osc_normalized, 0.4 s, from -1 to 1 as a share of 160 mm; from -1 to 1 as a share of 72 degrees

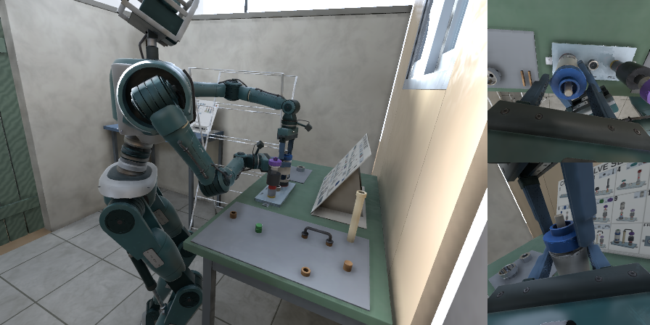R 571 67 118, 100 -8 -3, -8 -100 0, 56. L 566 69 154, 0 -2 -100, -77 -64 1, 69. Base. Camera 101 -912 458, 26 91 -31, 97 -25 7

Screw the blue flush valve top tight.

[0.000, 0.000, 0.000, 0.000, 0.000, 0.000, 0.16, -0.002, 0.000, 0.001, 0.003, 0.008, 0.656, -0.25, 0.000, 0.000, 0.000]
